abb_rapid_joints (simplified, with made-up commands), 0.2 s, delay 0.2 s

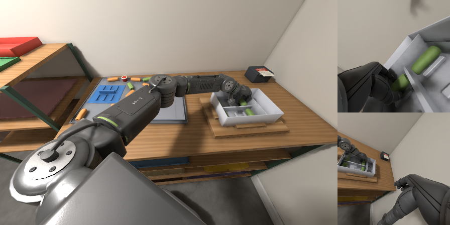R joints 15 132 17 108 -55 70 -153, 398 -317 389, 0 0 -100, 100 0 0, 81, tips 13 -10 103, 18 89 104, 3 90 105, -11 90 102, -24 88 86. L joints 83 10 -93 50 100 -24 -24, 718 -46 56, 33 -21 -92, -55 75 -37, 13, tips 12 -22 104, 12 -58 105, 6 -38 52, -8 -36 47, -18 -35 43. Torso joints 625. Base. Head 33 48. Camera 118 41 473, 56 36 -75, 54 -84 0
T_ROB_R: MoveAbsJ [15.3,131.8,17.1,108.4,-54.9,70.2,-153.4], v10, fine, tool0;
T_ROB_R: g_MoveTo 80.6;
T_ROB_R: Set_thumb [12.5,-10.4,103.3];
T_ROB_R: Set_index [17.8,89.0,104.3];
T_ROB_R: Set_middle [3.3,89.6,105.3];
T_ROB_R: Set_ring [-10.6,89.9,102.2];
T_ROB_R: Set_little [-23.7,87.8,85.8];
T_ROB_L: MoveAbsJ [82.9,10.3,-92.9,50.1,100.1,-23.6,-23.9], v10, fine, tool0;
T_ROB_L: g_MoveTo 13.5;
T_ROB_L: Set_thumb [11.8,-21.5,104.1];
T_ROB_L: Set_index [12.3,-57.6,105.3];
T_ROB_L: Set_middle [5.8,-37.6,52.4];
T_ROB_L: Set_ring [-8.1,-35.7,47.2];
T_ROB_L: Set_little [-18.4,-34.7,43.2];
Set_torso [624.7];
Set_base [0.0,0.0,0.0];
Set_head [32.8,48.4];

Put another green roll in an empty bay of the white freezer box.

T_ROB_L: MoveAbsJ [82.8,10.2,-92.8,49.9,100.2,-23.5,-24.1], v10, fine, tool0;
T_ROB_L: g_MoveTo 17.1;
T_ROB_L: Set_thumb [11.8,-18.7,104.0];
T_ROB_L: Set_index [12.5,-60.2,105.4];
T_ROB_L: Set_middle [5.7,-37.6,52.3];
T_ROB_L: Set_ring [-8.1,-34.7,47.2];
T_ROB_L: Set_little [-17.9,-33.9,43.8];
Set_base [0.3,0.0,0.0];
